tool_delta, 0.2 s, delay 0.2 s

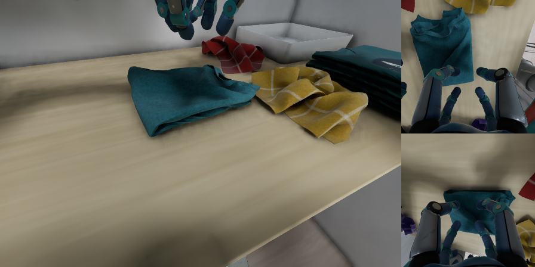R -43 25 345, -27 96 -5, 89 23 -40, 44, tips 0 -29 123, 29 0 123, 0 28 123, -29 0 123. L -3 25 207, 0 100 1, 92 0 -38, 44, tips 0 29 123, 28 0 123, 0 -29 123, -29 0 123. Base. Head -8 45. Camera 966, 0 71 71, 100 0 0

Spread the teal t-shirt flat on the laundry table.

R463467503495507499501t500500500i500500500m500500500r500500500 L467471491500499500501t500500500i501500500m500500500r500500500
